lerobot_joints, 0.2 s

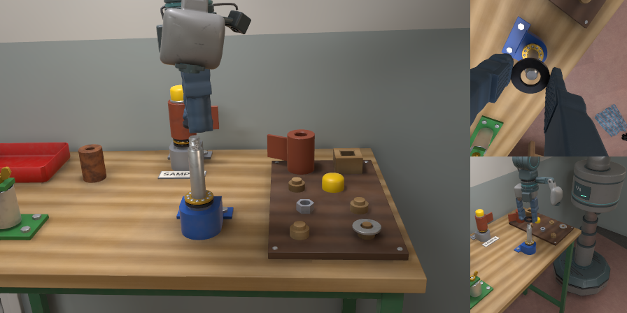R joints -16 59 59 6 64 -18, 712 215 168, -6 8 -99, -51 85 10, 42. Torso joints 330. Camera 424 831 399, 33 -86 -39, -94 -34 -5
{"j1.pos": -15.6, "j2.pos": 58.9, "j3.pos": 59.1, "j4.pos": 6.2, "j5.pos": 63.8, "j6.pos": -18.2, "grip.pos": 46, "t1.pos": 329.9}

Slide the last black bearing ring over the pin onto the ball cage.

{"j1.pos": -16.0, "j2.pos": 60.8, "j3.pos": 57.6, "j4.pos": 6.4, "j5.pos": 62.8, "j6.pos": -16.9, "grip.pos": 35, "t1.pos": 329.8}
